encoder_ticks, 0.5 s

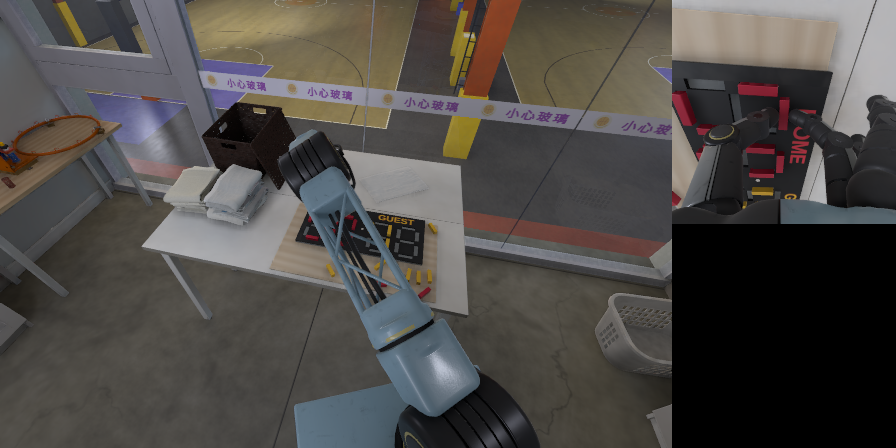R joints -18 71 -29 60 33 56 12, 926 68 44, 0 -1 -100, 91 -41 1, 12, tips 0 -19 176, 30 111 167, 0 17 179, -30 111 168. Torso joints 424. Camera 18 188 929, 67 -13 -73, -19 -98 0
1843,2851,1724,2736,2418,2683,2186,12,0,-19,176,30,111,167,0,17,179,-30,111,168,424

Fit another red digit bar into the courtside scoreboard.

1842,2842,1722,2740,2415,2688,2187,23,0,-26,176,30,111,167,0,21,178,-30,110,168,424
